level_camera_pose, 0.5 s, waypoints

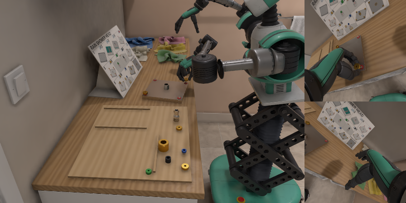R 190 386 1502, 0 100 0, -100 0 10, 96, tips 15 -12 123, 21 106 124, 4 106 125, -13 107 122, -28 104 102. L 163 572 1261, 0 100 1, 100 -1 2, 17, tips 15 -30 124, 23 -63 125, 6 -63 125, -10 -42 56, -22 -42 51. Base. Camera 625, -1 49 87, 100 3 0
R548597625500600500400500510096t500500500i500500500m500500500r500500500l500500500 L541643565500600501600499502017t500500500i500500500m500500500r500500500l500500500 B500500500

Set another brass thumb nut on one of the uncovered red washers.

R548596625 L541645567501600501600499502002t502487496i500507498m500505498r500501500l501501500
